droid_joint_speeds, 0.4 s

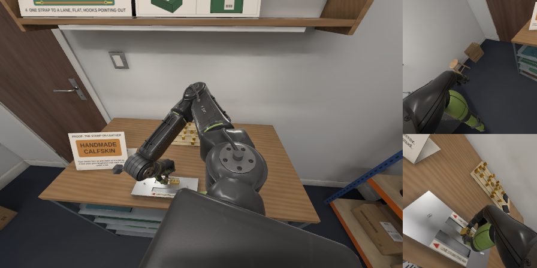R joints 90 61 -118 133 62 -100 147, 299 -310 55, -20 8 -98, 26 -96 -13, 6, tips 15 31 124, 16 59 125, 6 45 63, -10 43 56, -22 42 51. L joints 101 85 -55 124 93 -99 39, 350 352 384, 0 0 -100, -100 0 0, 96, tips 15 12 123, 21 -106 124, 4 -106 125, -13 -107 122, -28 -104 102. Torso joints 422. Base. Head -70 42. Camera 50 -78 597, 25 -70 -67, -94 -34 0

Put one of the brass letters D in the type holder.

[-0.02, 0.03, -0.01, -0.03, 0.01, 0.02, -0.03, 1.00, 0.000, 0.000, 0.000, 0.000, 0.000, 0.000, 0.000, 0.000, 0.000, 0.000, 0.000, 0.000, 0.000, 0.000, 0.000, 0.00, 0.00, 0.00, 0.00, 0.00, 0.00, 0.00, 0.00, 0.000, 0.000, 0.000, 0.000, 0.000, 0.000, 0.000, 0.000, 0.000, 0.000, 0.000, 0.000, 0.000, 0.000, 0.000, 0.000, 0.000, 0.000, 0.000, 0.00, 0.00]
